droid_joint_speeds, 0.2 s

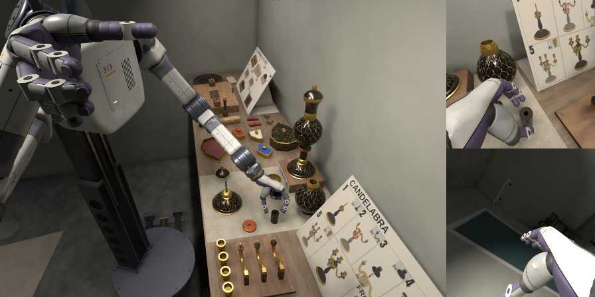R joints 66 69 -16 128 20 -99 135, 492 -452 802, 100 -1 2, -1 -100 0, 96, tips 15 -12 123, 21 106 124, 4 106 125, -13 107 122, -28 104 102. L joints 29 12 -53 67 1 -41 85, 623 19 60, 16 -46 -88, -95 -32 0, 46, tips 16 -16 124, 24 -77 125, 6 -75 125, -10 -40 66, -22 -39 60. Torso joints 885. Base. Camera 665 -672 884, -25 75 -62, 96 28 -5

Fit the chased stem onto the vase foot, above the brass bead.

[0.00, 0.00, 0.00, 0.00, 0.00, 0.00, 0.00, 0.00, 0.000, 0.000, 0.000, 0.000, 0.000, 0.000, 0.000, 0.000, 0.000, 0.000, 0.000, 0.000, 0.000, 0.000, 0.000, -0.01, -0.11, 0.01, -0.26, -0.09, 0.18, 0.03, 0.60, 0.000, -0.013, 0.000, 0.000, 0.010, 0.000, 0.000, 0.012, 0.000, 0.000, 0.000, 0.000, 0.000, 0.000, 0.000, 0.000, 0.000, 0.000, 0.00]
